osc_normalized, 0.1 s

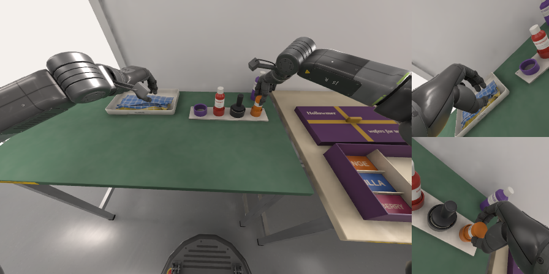R 665 -211 936, -4 0 -100, 100 0 -4, 28, tips 15 23 124, 24 67 125, 6 67 125, -10 42 56, -22 41 51. L 568 208 1013, 41 0 -91, -89 21 -40, 17, tips 15 -31 124, 24 -63 125, 6 -63 125, -10 -40 66, -21 -39 59. Base. Camera 152 3 1273, 66 2 -75, 3 -100 0

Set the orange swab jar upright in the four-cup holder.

[0.000, 0.002, -0.022, 0.000, 0.000, 0.000, 0.67, 0.000, -0.051, 0.013, 0.003, 0.025, 0.006, 0.000, 0.022, 0.007, 0.000, 0.000, 0.000, 0.000, 0.000, 0.000, 0.000, 0.000, 0.000, 0.000, 0.000, 0.000, 0.64, 0.000, 0.000, 0.000, 0.000, 0.000, 0.000, 0.000, 0.000, 0.000, 0.000, 0.000, 0.000, 0.000, 0.000, 0.000, 0.000, 0.000, 0.000]
